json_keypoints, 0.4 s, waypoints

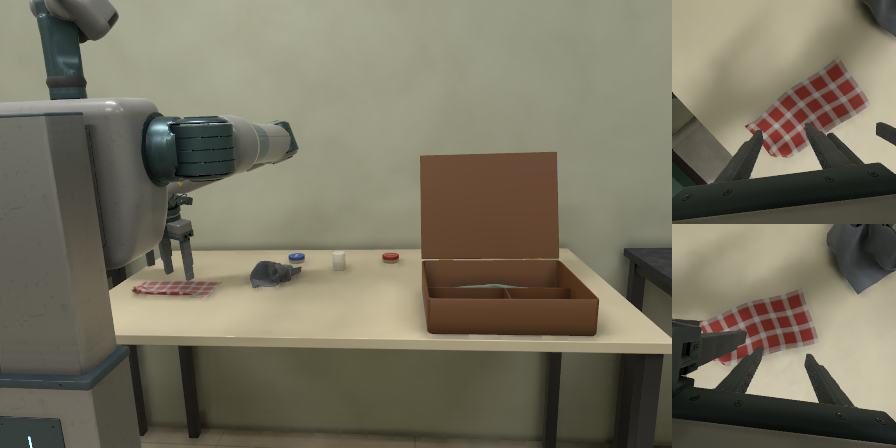R 519 51 76, 14 0 -99, -44 -90 -6, 78. L 599 151 75, 2 1 -100, -49 -87 -2, 78. Base. Camera -837 -601 535, 97 13 -23, 12 -99 -4
{"right": {"points": [502.7, 50.9, 195.0, 540.4, 94.8, 79.1, 497.8, 6.9, 73.2]}, "left": {"points": [596.2, 150.0, 195.3, 574.7, 108.3, 74.5, 622.4, 193.4, 76.1]}, "base": [0.0, 0.0, 0.000]}

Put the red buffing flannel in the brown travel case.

{"right": {"points": [521.6, 93.4, 182.6, 535.8, 145.6, 63.3, 528.8, 41.0, 62.9]}, "left": {"points": [629.2, 108.1, 183.5, 618.2, 56.5, 63.7, 626.5, 160.7, 63.7]}}
